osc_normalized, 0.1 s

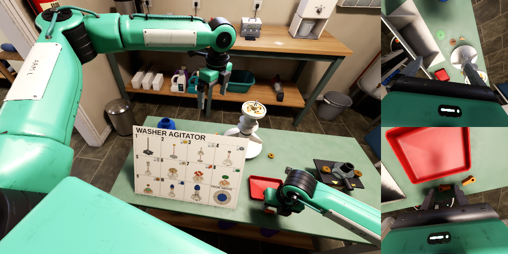R 428 -176 38, -1 0 -100, 16 -99 -1, 50. L 600 147 342, -1 0 -100, 92 -39 -1, 110. Base. Camera 129 31 701, 63 27 -73, 39 -92 0

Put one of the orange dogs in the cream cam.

[0.000, 0.003, -0.025, 0.000, 0.000, 0.000, 0.09, 0.000, 0.000, 0.000, 0.000, 0.000, 0.000, -1.00, 0.000, 0.000, 0.000]
